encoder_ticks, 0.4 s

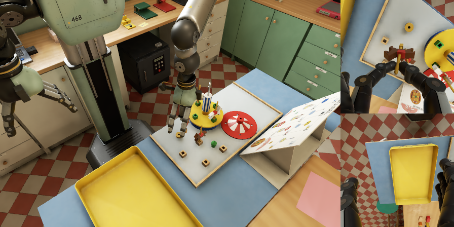R joints 145 54 -129 125 -80 29 63, 425 -298 396, 0 0 -100, 0 100 0, 126, tips 0 -75 145, 23 74 147, 0 74 147, -23 74 147. L joints 101 23 -112 97 -70 6 100, 542 101 208, 4 -1 -100, -45 89 -2, 1, tips 0 11 145, 23 -87 140, 0 -8 148, -23 -87 140. Torso joints 796. Base. Camera 913 -256 811, -52 40 -76, 62 78 -2
3700,2661,581,3467,1134,2380,2760,126,0,-75,145,23,74,147,0,74,147,-23,74,147,3202,2306,771,3147,1251,2117,3189,1,0,11,145,23,-87,140,0,-8,148,-23,-87,140,796,0,0,2048

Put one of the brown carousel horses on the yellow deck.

3700,2659,581,3464,1134,2380,2758,126,0,-75,145,23,74,147,0,74,147,-23,74,147,3240,2479,762,3331,1241,2065,3586,0,0,5,143,23,-87,140,0,1,144,-23,-87,141,796,0,0,2048
